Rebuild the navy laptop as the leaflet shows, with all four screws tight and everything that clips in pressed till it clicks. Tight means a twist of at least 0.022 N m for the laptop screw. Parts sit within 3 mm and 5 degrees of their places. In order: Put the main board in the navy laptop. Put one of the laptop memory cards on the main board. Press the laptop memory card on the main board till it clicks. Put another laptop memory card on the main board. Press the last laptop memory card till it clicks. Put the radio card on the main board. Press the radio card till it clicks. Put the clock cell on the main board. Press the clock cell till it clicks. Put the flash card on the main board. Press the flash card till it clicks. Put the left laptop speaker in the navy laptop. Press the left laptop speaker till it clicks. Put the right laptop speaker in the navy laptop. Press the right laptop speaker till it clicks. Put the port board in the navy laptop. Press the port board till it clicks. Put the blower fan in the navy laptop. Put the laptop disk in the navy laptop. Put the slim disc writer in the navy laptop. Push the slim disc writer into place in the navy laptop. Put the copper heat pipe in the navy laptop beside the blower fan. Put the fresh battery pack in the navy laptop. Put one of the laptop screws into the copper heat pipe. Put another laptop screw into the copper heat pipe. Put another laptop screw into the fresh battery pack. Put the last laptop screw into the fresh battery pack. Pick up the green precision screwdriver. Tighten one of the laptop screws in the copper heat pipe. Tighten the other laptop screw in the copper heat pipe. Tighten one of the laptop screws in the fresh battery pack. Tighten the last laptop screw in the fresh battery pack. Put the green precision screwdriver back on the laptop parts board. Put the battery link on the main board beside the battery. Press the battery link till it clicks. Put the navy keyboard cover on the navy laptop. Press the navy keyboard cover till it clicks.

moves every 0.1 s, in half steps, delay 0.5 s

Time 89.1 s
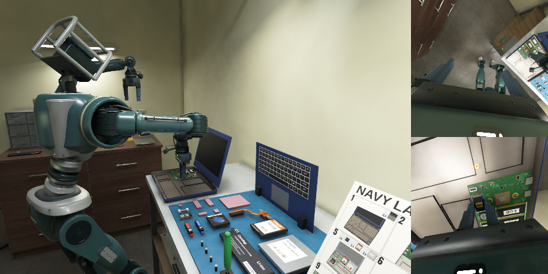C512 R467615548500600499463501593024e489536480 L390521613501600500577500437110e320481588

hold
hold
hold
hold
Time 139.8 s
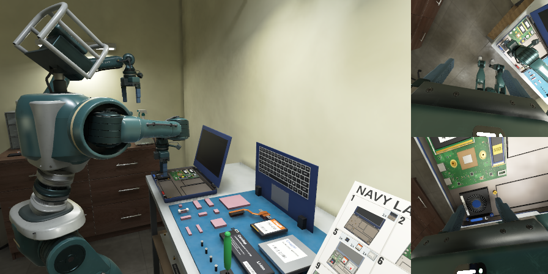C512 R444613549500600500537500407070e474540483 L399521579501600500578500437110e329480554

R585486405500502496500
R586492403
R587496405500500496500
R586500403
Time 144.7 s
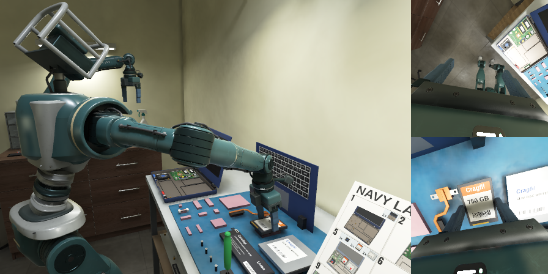C512 R547610432516599506535500406069e490530378 L399521579501600500578500437110e329480554

R409490588
R416492592e533494558 Le502500501
R422494599
R429494603
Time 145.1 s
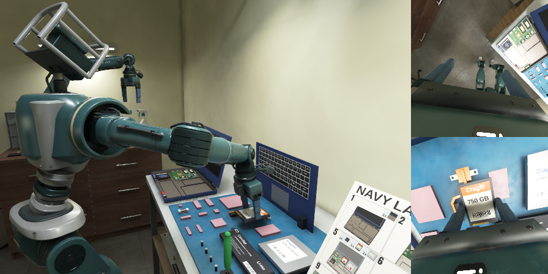C512 R531606445517598506536499407069e490530378 L399521579501600500578500437110e329480554

R428500605
R431500606502498501500
R431500606e523500613
R431500606e514498622
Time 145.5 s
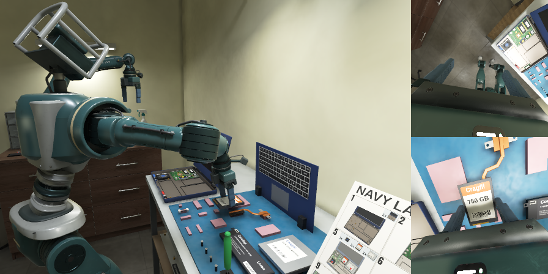C512 R514604464517598506536499407069e496529390 L399521579501600500578500437110e329480554

R435502608e504502623
R440504611e494508621
R450508614e483510620
R458512616e474512615
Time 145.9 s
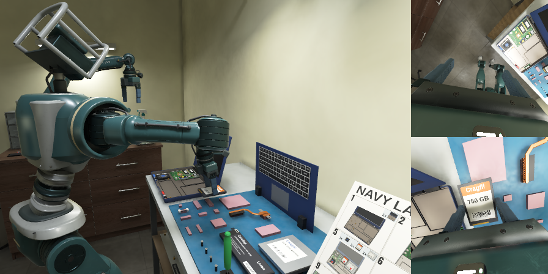C512 R499604486516598506536500407069e503529412 L399521579501600501578500437110e329480554

R468516619e464516612
R474520615e457520606
R483516599e456514590
R486518576e461516567
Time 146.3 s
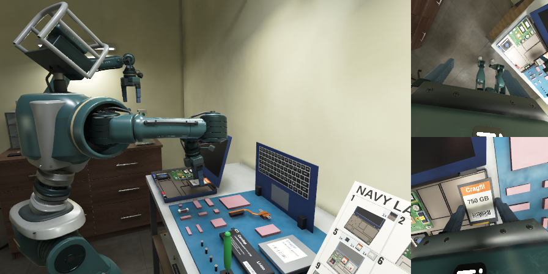C512 R487605509516598506536499407069e502531438 L399520579501600501578500437110e329479554

R493522544
R498524517502498501500
R504516502
R503506499
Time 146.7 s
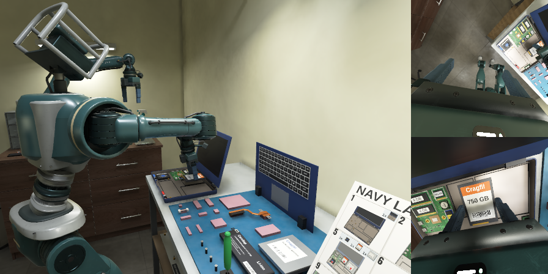C512 R481609533516599505536499407069e493534461 L399521579501600500578500437110e329480554

hold
hold
hold
hold
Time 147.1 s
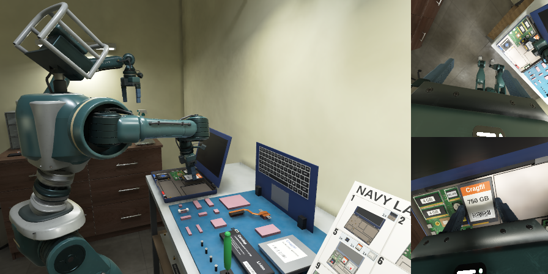C512 R480614538516599506537500407069e490537466 L399521579501600500578500437110e329480554

hold
R499508497
R499516497498500499500
R499520497
R498516499
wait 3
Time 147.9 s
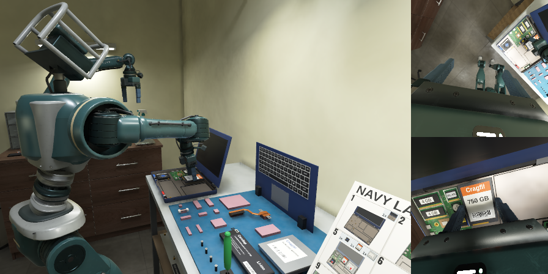C512 R480615538516599506537500407069e490538466 L399521579501600500578500437110e329480554

hold
hold
hold
hold
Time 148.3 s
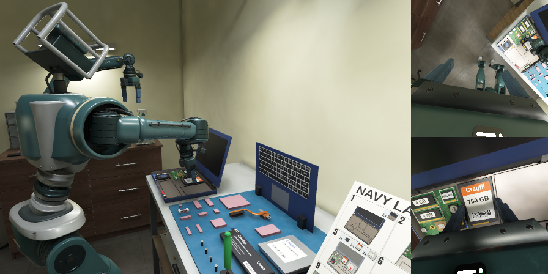C512 R480617538516598506537499407069e489539466 L399521579501600500578500437110e329480554

R500502500499500502510
R500502500499500502504
hold
R500502500500500500500
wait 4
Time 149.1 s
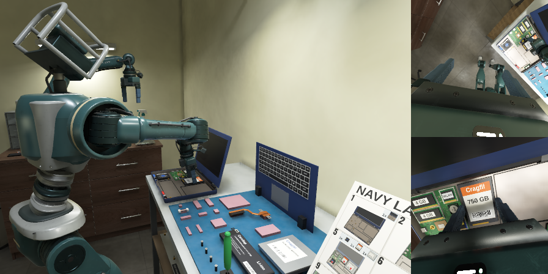C512 R480617538516599505537499407069e489539466 L399521579501600500578500437110e329480554

hold
hold
R500488500
R501476498500498500467
R507466495499490497500
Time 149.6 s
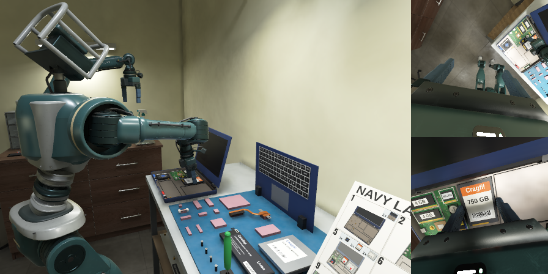C512 R480617538516599505537499407073e489539466 L399521579501600500578500437110e329480554

R514462489497478494500
R523456485495462488500
R528458481494452486500
R524468483495458488500
R517480489497472492500
R509490496
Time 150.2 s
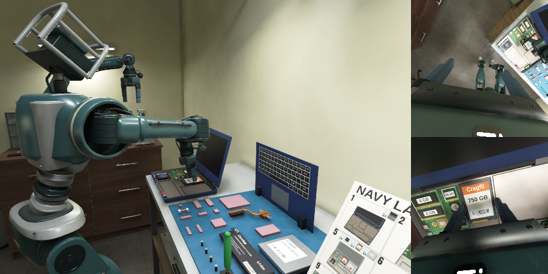C512 R481612537517598506541498409058e491535464 L399521579501600500578500437110e329480554

R503496499
R499500502500500500500
hold
R500500500
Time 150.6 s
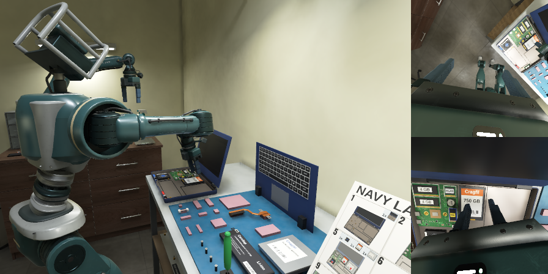C512 R486605534523597508566491425040e494530460 L399521579501600500578500437110e329480554

B499498500
B497496500
B496493500
B494489500
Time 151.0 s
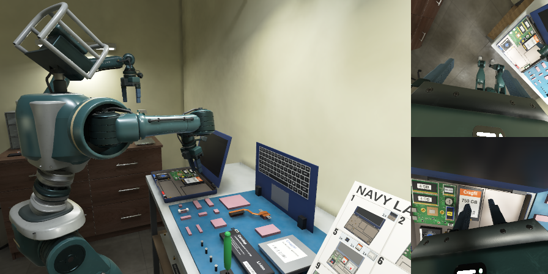C512 R487604534524597509568490427040e494530459 L399521579501600500578500437110e329480554

B492486499
B490483499
B489480500
B487477500
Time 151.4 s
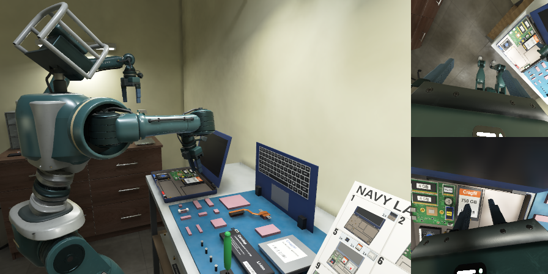C512 R487604532524597509568490427040e495530458 L399521578501600500578500437110e329480552

B485475500
B484473499
B483471499
B482468499
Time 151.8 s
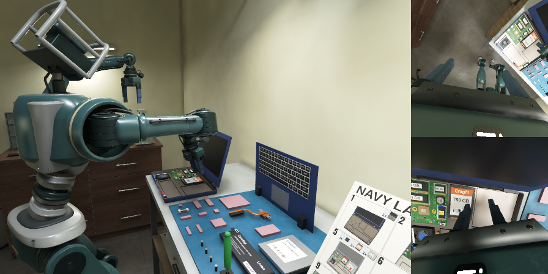C512 R490604526524597509568490427040e498530450 L402521571501600500578500437110e332480545

B480466500
B479464500
B479463499
B478462499
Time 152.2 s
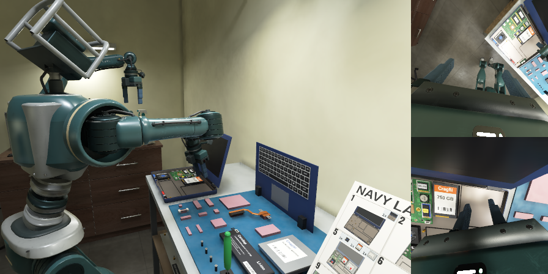C512 R495604514524597509568490427040e503530438 L406521560501600500578500437110e337480533

B477461499
B477460499
B477459499
B476459500
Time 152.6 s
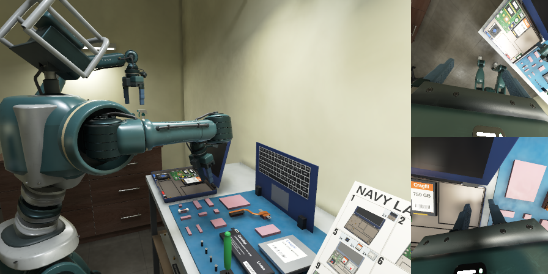C512 R501604498524597509568490427040e509530422 L413521544501600500578500437110e344480517

B476459500
B476459499
B477460499
B477460499
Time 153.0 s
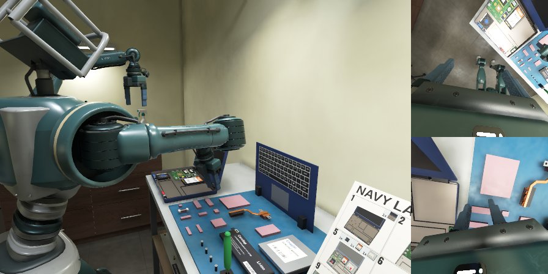C512 R508604480524597509567490427040e516530403 L420520526501600500578500437110e351480499

B478461499
B478462499
B479464500
B479465500
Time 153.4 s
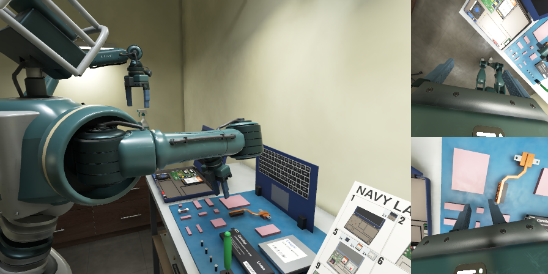C512 R515604461524597509567490427040e523530385 L427521508501600500577500437110e358480481

B481467500
B482469499
B484472499
B485474499
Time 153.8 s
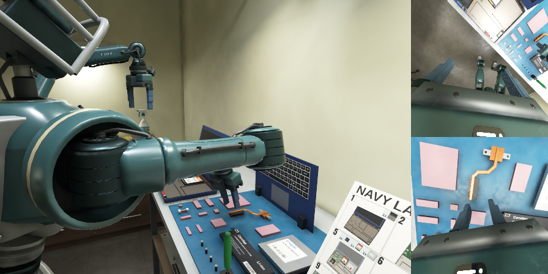C512 R522604443524597509567490427040e530530367 L435521490501600500577500437110e365480464

B486476500
B487478500
B489482500
B491485499
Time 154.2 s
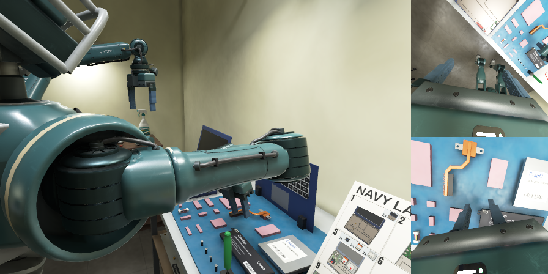C512 R528604429524597509567490426040e535530353 L440521475501600500577500436110e371480449

B493488500
B495490500
B497494500
B498497500
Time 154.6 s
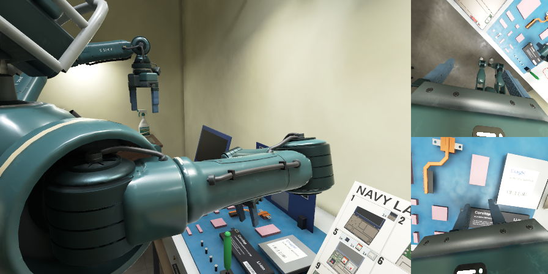C512 R532604418524597509567490426040e539530343 L444520465501600501577500436110e374480439

hold
hold
hold
R507500495497490496500
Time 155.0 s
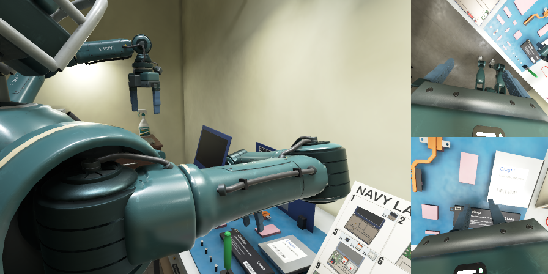C512 R534604413524597509567490426040e541530338 L446520459501600501577500436110e376480435

R515500488495476493500
R530500477491456486500
R543500468486438479500
R553498462482424473500
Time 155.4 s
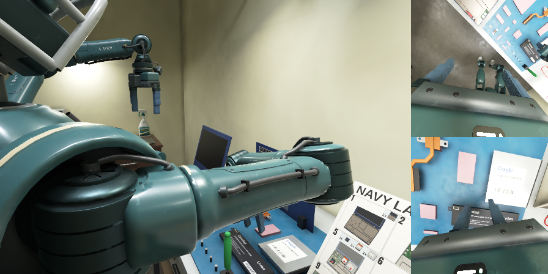C512 R534604412524597509567490426040e540530338 L446521459501600500577500436110e376480435

R557498460477418470500
R555498459473418470500
R551498463470424471500e509474469
R539500473475438474500
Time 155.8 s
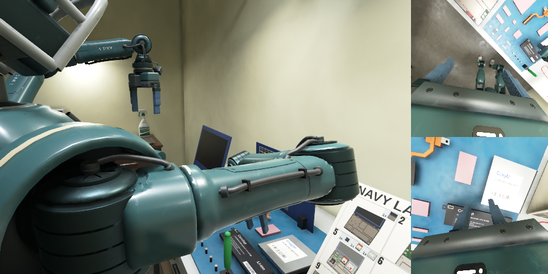C512 R538604409529595510581482444040e543528333 L446521459501600500577500436110e376480435

R527502482483454480500
R514512489492476489500
R506518497497492496500
R501516498
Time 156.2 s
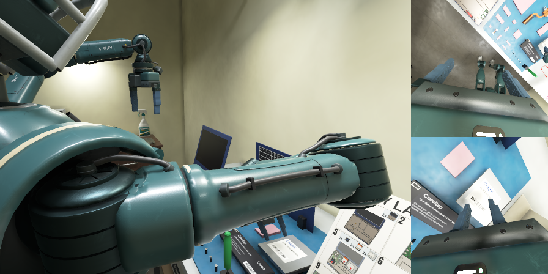C512 R550603401541590515591459501040e546524325 L446521459501600500577500436110e376480435

hold
R500500500
hold
hold
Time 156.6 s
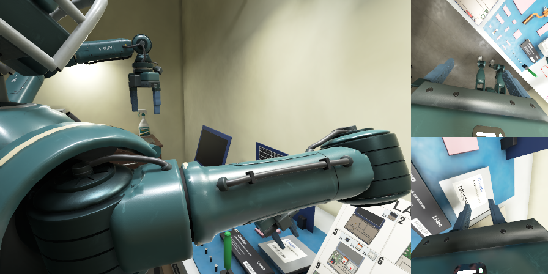C512 R554605397547587518581450530040e546524323 L446521459501600500577500436110e376480435

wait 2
R503510499
R506522497
R505524496
R501518498
R500510500
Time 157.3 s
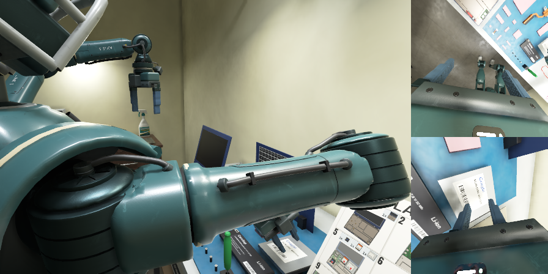C512 R555606397547587517581450530040e546524323 L446521459501600500577500436110e376480435

hold
hold
hold
hold
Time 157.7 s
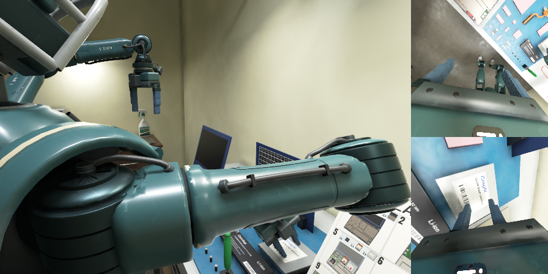C512 R555610396547587517581450530040e546526323 L446521459501600500577500436110e376480435

R502502501
R509502509
R519502516
R525502522
R528502524
R529502526
R529502526
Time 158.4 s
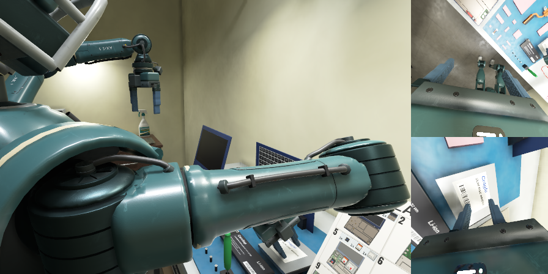C512 R555610397547587517581450530040e546526324 L446521459501600500577500436110e376480435

R528502524
R524502519
R514502512
R504500505
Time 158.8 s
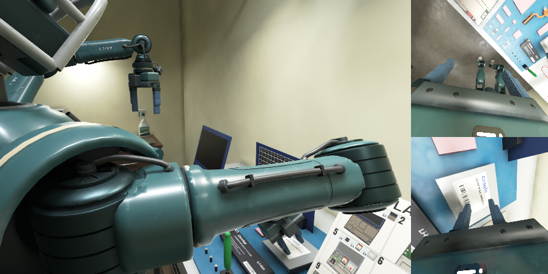C512 R561610401547587517581450530040e545527327 L446521459501600500577500436110e376480435

R501490503
R495482504502500496500
R481480510505500487500e494484515
R464486517508500475500
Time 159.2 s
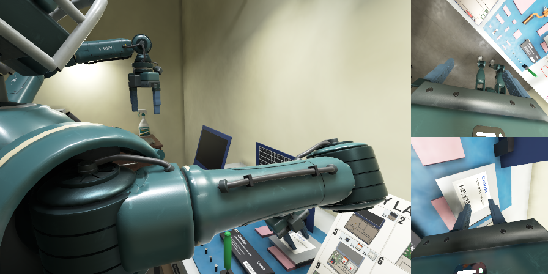C512 R566610406547587517581450530040e544529329 L446521459501600500577500436110e376480435

R450490523512500468500
R444496525513500466500
R447498524513500466500
R453502521511500470500
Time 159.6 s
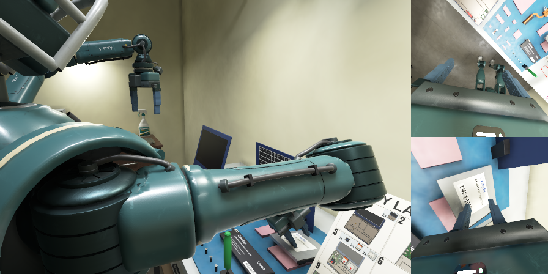C512 R566608406548586518580449530040e544527330 L446521459501600500577500436110e376480435

R469512513507500481500
R483520507504500493500
R496516503
hold
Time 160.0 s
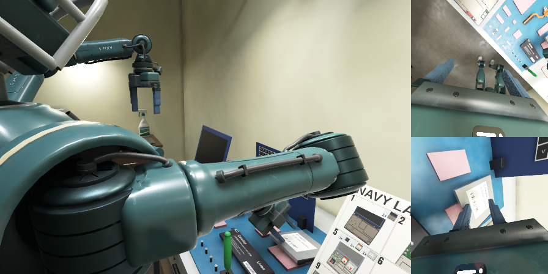C512 R555606411566571525567430525040e540528339 L446521459501600500577500436110e376480435

hold
hold
hold
hold
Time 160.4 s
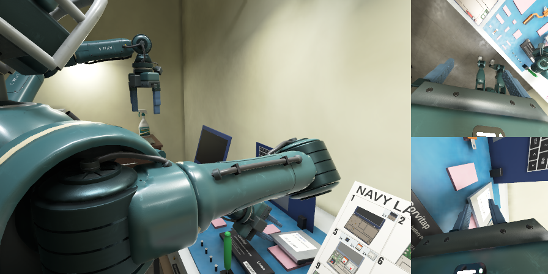C512 R549609414574562528558421521040e537532344 L446521459501600500577500436110e376480435

hold
R501508498
R503516499
R503520499
R503518499500498500500
R501512498
hold
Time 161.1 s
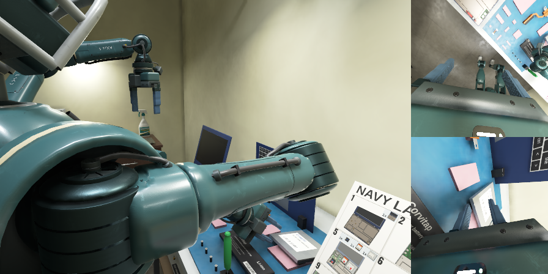C512 R550609414574562528558421521040e537532344 L446521459501600500577500436110e376480435

hold
R501502498
R503500499
R506498501
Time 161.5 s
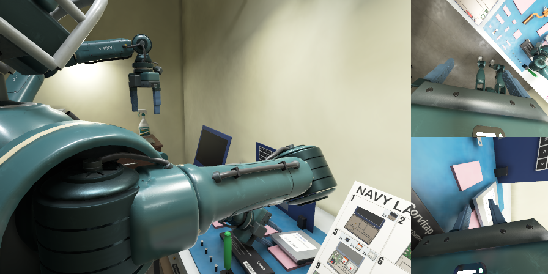C512 R550613414573562528558421522040e537534344 L446521459501600500577500436110e376480435

R512498504
R517498506
R517498506
R513492505
R512484504
R509474505
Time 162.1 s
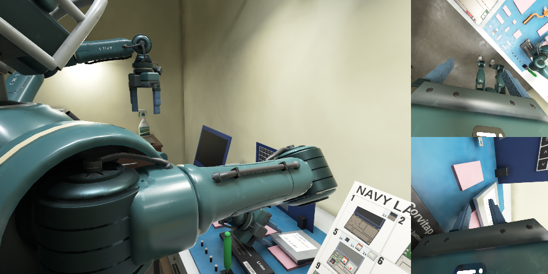C512 R551613414573562528558421522040e537534344 L446521459501600500577500436110e376480435

R509468505
R513464505
R515464506e505474496
R513470505e501476498
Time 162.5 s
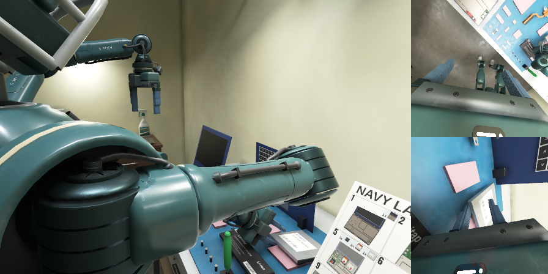C512 R554611415573562528558421522040e537533343 L446521459501600500577500436110e376480435

R511474506
R506486501
hold
hold
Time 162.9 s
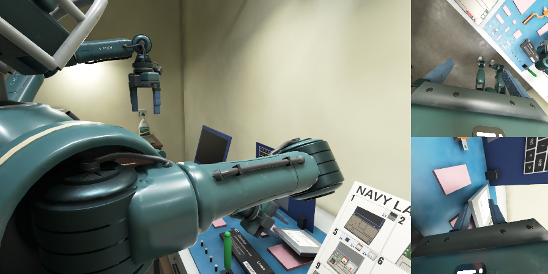C512 R556605416573562528558421522040e538529342 L446521459501600500577500436110e376480435

R500500500500500500460
hold
hold
hold
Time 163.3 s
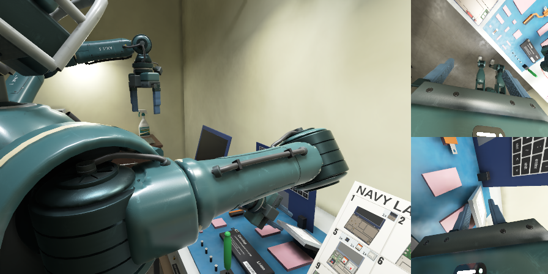C512 R558601416573562528558421522040e539526341 L446521459501600500577500436110e376480435

hold
hold
hold
hold
